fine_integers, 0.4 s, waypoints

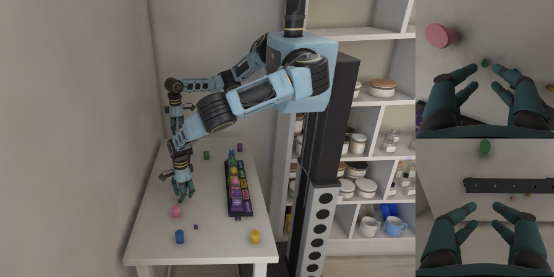R 494 -241 166, 0 0 -100, 3 100 0, 26, tips 18 -21 131, 19 21 131, -19 20 131, -19 -20 131. L 466 82 34, 0 0 -100, 49 -87 0, 23, tips 19 20 131, 19 -20 131, -19 -20 131, -19 20 131. Base. Camera 373 977 741, -1 -89 -46, -100 4 -4
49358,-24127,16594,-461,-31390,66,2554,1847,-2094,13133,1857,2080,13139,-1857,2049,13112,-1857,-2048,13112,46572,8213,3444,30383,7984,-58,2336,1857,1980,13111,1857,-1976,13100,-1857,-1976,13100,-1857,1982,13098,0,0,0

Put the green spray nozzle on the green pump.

49376,-24151,16583,-461,-31388,64,2635,1847,-2173,13138,1857,2046,13155,-1857,2087,13121,-1857,-2086,13121,46536,8187,1695,30357,7991,56,687,1857,1108,12911,1857,-819,12797,-1857,-819,12797,-1857,824,12795,-18,19,3
